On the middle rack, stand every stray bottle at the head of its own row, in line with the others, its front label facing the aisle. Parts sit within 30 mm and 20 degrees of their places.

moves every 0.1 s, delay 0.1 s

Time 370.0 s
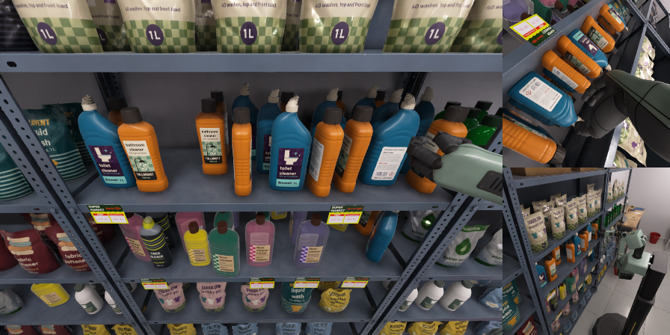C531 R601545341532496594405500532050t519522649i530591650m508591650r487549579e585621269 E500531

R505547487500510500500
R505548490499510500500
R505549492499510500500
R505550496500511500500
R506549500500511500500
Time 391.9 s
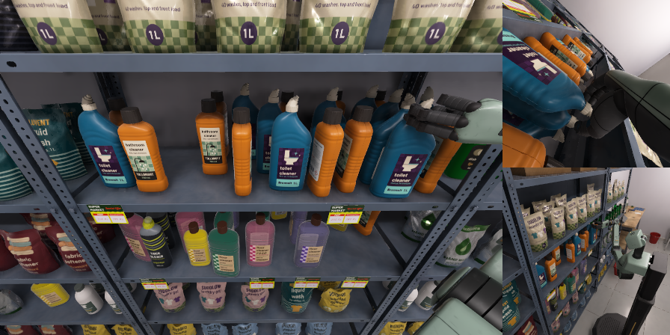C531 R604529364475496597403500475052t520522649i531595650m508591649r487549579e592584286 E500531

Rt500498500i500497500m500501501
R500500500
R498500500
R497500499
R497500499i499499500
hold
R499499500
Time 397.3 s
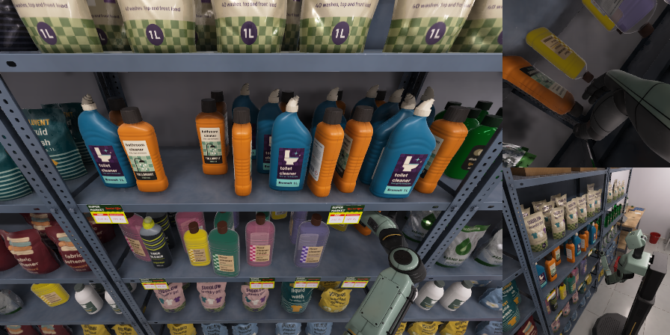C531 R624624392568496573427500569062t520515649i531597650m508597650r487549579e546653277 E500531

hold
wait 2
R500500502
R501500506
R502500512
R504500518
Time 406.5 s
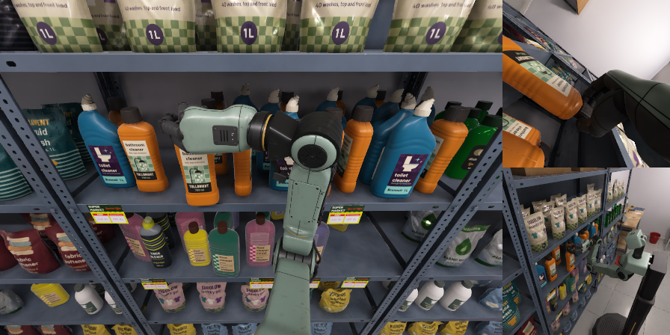C531 R470530354449496586414500449037t520528648i531584650m509584650r487552568e528613328 E500531

R483498522501502500500
R486498518500502500500
R489498514500502500500
R492499510
R496501505
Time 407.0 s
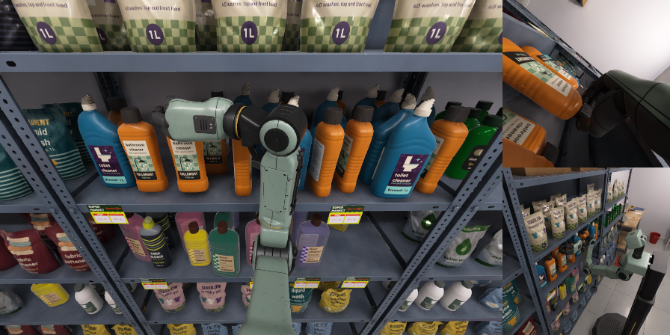C531 R461530366452497588412500452036t520528648i531584650m509584650r487552568e515613330 E500531

R498502502
R500503500
R500504499
R500504499
R500504499t500521495i499490498m499490497
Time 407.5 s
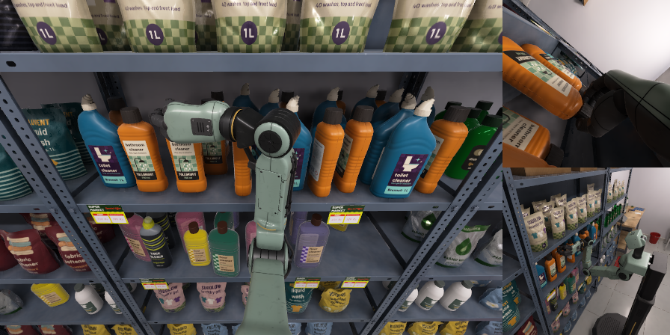C531 R460533368453496588412500453036t520528648i531584650m509584650r487552568e514615329 E500531

Rt500507499i500497499m500497499
R500502500t501500500i500501500m501500500
Rt501500500m500501500
Rt501500500i500501500m500501500
Rt501500500i500501500m500501500
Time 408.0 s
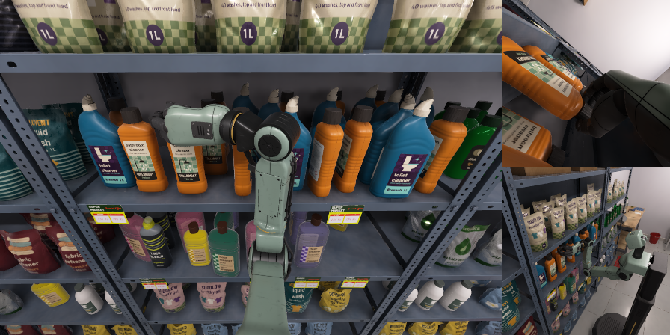C531 R460534368453496588412500453040t519526649i531585650m509585650r487552568e513617329 E500531

Rt501498500i500503500m500503500
hold
Rt501498499
Rt500499500m500501500r500498504
Rt500499500i500501500m500502500r500499506
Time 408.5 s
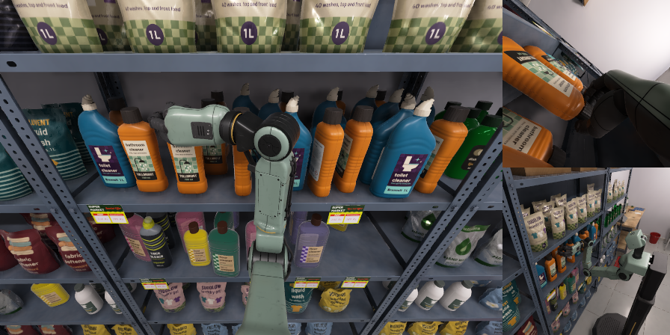C531 R459534368453496588412500452045t520524649i531588650m508588650r487552568e513617329 E500531

Rt500496500i500504500m500505499r500499506
Rt500493500i500508500m500508499r500499507
Rt500493500m500507500
Ri500505500r500499504
Rr500499502
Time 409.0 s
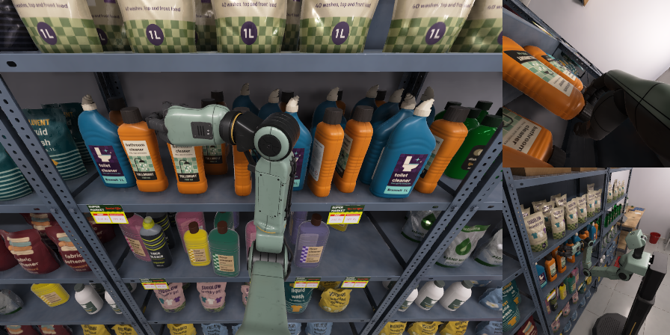C531 R459534368453496588412500452059t520517648i531595650m509596650r487549577e513617329 E500531

hold
Rr500500501
hold
hold
hold
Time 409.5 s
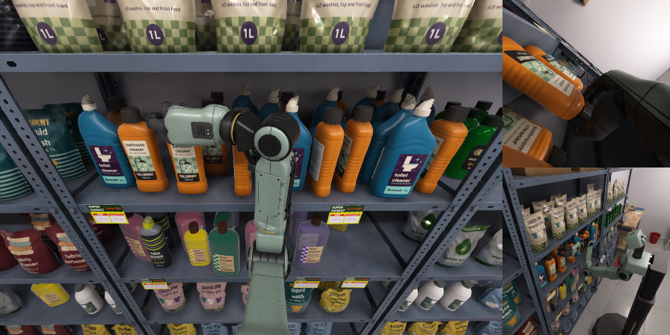C531 R459534368453496588412500452062t520515648i531597650m509597650r487549580e513617329 E500531

hold
hold
hold
R500500497
R501500494
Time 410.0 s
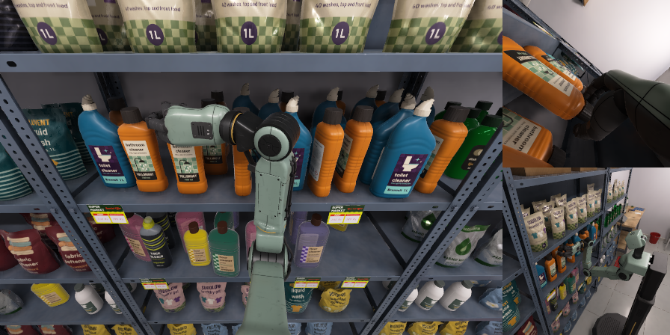C531 R459534368453496588412500452062t520515648i531597650m509597650r487549580e513617329 E500531

R504500488500498500500
R505500482500497500500
R507500476500497500500
R507500473500497500500
R506500474500496500500
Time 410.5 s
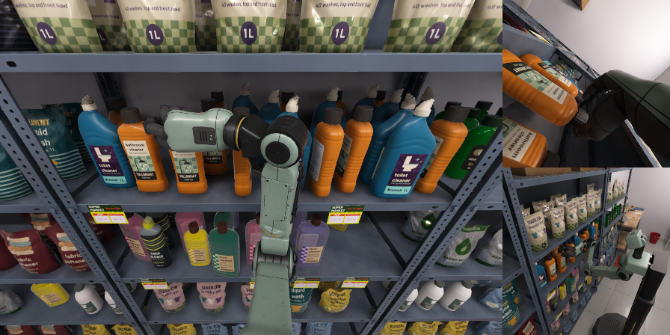C531 R462534360450496586414500450062t520515648i531597650m509597650r487549580e517617328 E500531

R505500479500496500500
R504500487500497500500
R502500493500498500500
R500500497
hold
